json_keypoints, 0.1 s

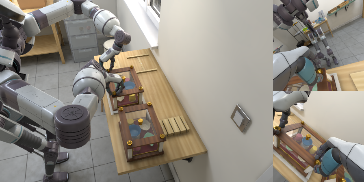R 584 -117 169, 0 -2 -100, 99 16 0, 20, tips 21 35 154, 34 74 154, 9 76 154. L 579 112 171, 0 1 -100, 96 27 0, 20, tips 21 -36 153, 34 -76 154, 9 -77 154. Base. Camera 474 -1040 1067, 19 69 -70, 97 -25 1
{"right": {"points": [583.9, -115.0, 289.2, 564.6, -120.3, 169.2, 604.3, -113.8, 169.3], "thumb": [21.5, 34.6, 153.6], "index": [34.1, 74.3, 154.2], "middle": [9.1, 76.3, 154.3]}, "left": {"points": [579.4, 111.5, 290.6, 598.7, 117.8, 170.6, 560.1, 106.8, 170.5], "thumb": [20.8, -36.0, 152.8], "index": [33.7, -75.8, 154.0], "middle": [8.6, -77.2, 154.1]}, "base": [0.0, 0.0, 0.000]}

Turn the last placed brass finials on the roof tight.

{"right": {"points": [583.5, -117.1, 289.4, 564.4, -129.6, 169.5, 602.9, -106.8, 169.4], "thumb": [20.5, 33.0, 152.8], "index": [34.0, 76.9, 154.0], "middle": [9.1, 79.1, 154.2]}, "left": {"points": [578.3, 113.4, 290.2, 593.9, 126.0, 170.2, 562.1, 100.6, 170.3], "thumb": [21.7, -36.2, 153.1], "index": [33.7, -76.8, 154.0], "middle": [8.6, -77.5, 154.1]}, "base": [0.2, 0.1, 0.000]}
